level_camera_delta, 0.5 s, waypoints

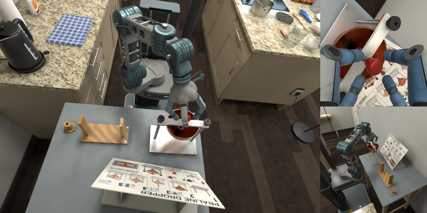R 185 574 308, 30 88 -38, -18 -34 -92, 56, tips 0 -37 157, 37 0 157, 0 38 158, -37 0 157. Base. Camera 846, 12 85 51, 99 -14 0

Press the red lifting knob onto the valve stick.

R469433539486500489501t500499500i500500500m500500500r499500500 B500500500
